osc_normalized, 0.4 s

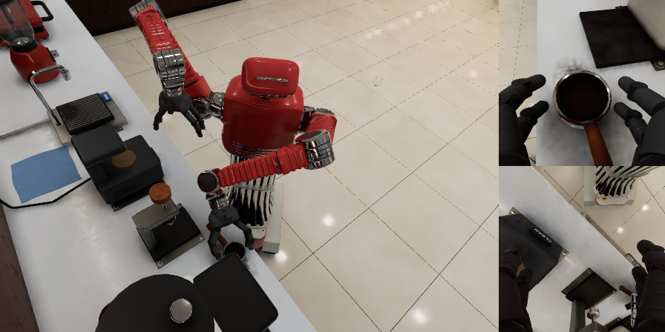R 299 -264 231, 0 0 -100, 0 100 0, 126, tips 18 -74 147, 18 74 147, -18 74 147, -18 -74 147. L 617 -18 43, 67 44 -60, 54 -84 -1, 86, tips 18 51 147, 18 -51 147, -18 -51 147, -18 51 147. Camera 932 2 918, -60 -2 -80, -14 99 8

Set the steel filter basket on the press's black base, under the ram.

[0.000, 0.000, 0.000, 0.000, 0.000, 0.000, -1.00, 0.000, 0.000, 0.000, 0.000, 0.000, 0.000, 0.000, 0.000, 0.000, 0.000, 0.000, 0.000, 0.007, 0.007, -0.095, 0.000, 0.000, 0.000, -0.28, 0.000, -0.012, 0.000, 0.000, 0.014, 0.000, 0.000, 0.014, 0.000, 0.000, -0.016, 0.000]
